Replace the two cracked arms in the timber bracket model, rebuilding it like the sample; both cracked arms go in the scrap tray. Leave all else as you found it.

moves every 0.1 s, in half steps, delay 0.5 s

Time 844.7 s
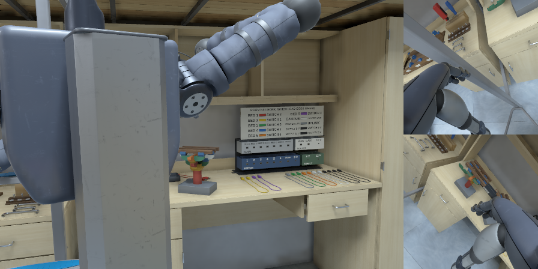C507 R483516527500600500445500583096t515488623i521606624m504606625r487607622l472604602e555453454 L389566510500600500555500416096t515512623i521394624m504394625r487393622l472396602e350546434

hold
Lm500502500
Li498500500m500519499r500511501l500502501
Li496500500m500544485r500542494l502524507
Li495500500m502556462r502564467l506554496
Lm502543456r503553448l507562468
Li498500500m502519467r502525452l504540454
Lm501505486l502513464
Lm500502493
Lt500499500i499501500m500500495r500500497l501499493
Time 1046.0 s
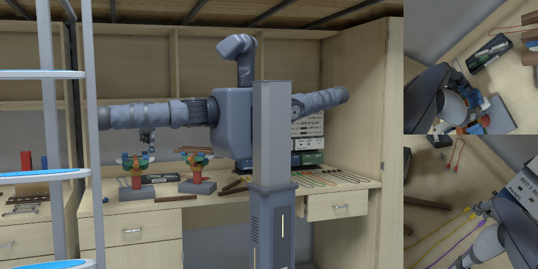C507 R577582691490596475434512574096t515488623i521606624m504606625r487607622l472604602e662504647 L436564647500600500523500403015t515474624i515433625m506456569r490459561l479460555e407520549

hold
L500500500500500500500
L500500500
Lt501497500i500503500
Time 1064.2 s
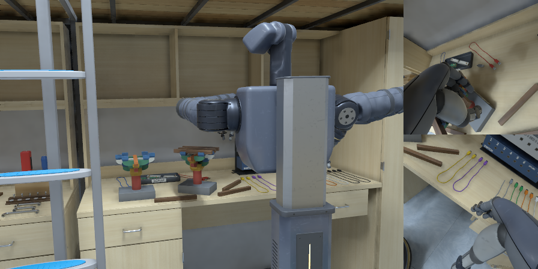C507 R630582621482596479460512591096t515488623i521606624m504606625r487607622l472604602e697504552 L531556671500600499574499432016t515475624i515431625m506457574r490460566l479461560e489515605

L500566500
L498566499
L498570499
L500566500
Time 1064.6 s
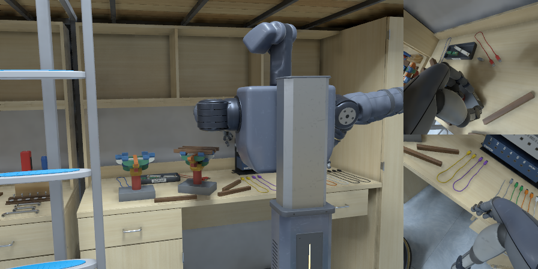C507 R631582621482596479460512591096t515488623i521606624m504606625r487607622l472604602e697504552 L537568677500600499585500448016t515475624i516431625m506457574r490460566l479461560e501520606

L500566500
L500568500
L500568500
L500566500
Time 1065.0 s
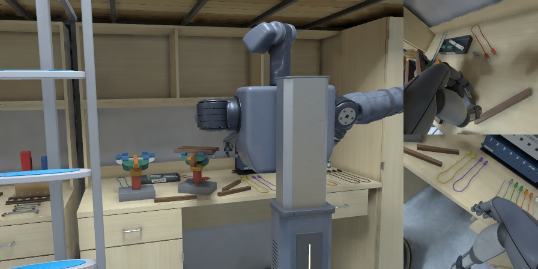C507 R630582621482596479460512591096t515488623i521606624m504606625r487607622l472604602e697504552 L537583677500600499585500448016t515475624i516431625m506457574r490460566l479461560e503528606

L498560499
L498546499
L500530500e511510496
L500514500e506500499
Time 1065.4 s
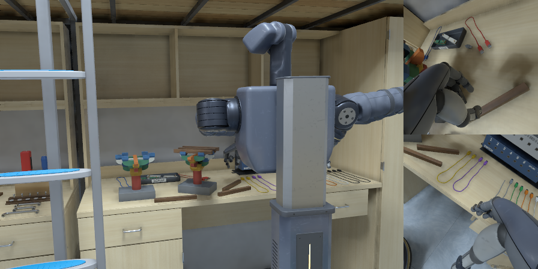C507 R630582621482596479460512591096t515488623i521606624m504606625r487607622l472604602e697504552 L537597677500600499585500448016t515475624i516431625m506457574r490460566l479461560e506536604

hold
hold
hold
hold
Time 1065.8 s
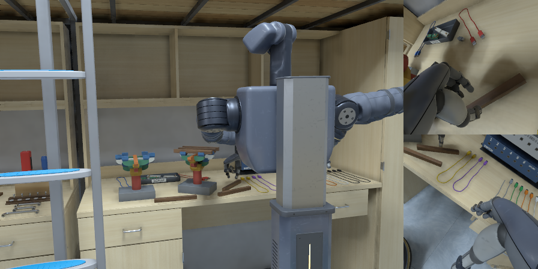C507 R630582621482596479460512591096t515488623i521606624m504606625r487607622l472604602e697504552 L537608677500600499585500448016t515475624i516431625m506457574r490460566l479461560e508541603

L498506499
L496514499
L496524499501498498500
L498530499t500497500i500502500
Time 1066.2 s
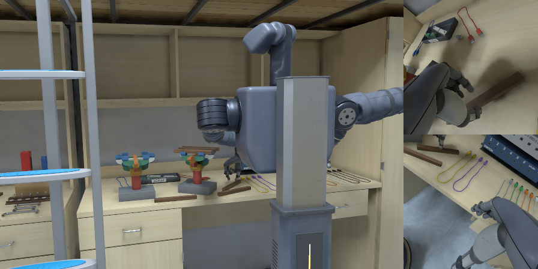C507 R630582621482596479460512591096t515488623i521606624m504606625r487607622l472604602e697504552 L537610677500600500585500448016t515475624i516431625m506457574r490460566l479461560e509541603

L501526498i500503500
L500518500t500496500
Li500503500
L498504499t500497500i500503500
Li500503500
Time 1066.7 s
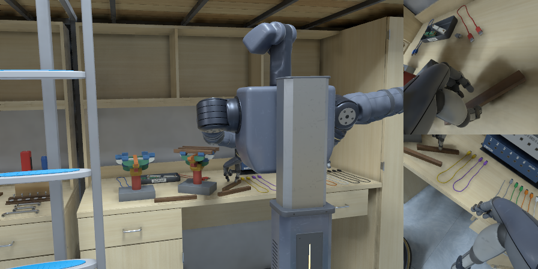C507 R630582621482596479460512591096t515488623i521606624m504606625r487607622l472604602e697504552 L536613677501600500586500449016t515475624i515431625m506457574r490460566l479461560e510543602

Lt500497500i500503500
Li500503500
Lt500497500i500504500
Lt500501500i499500500
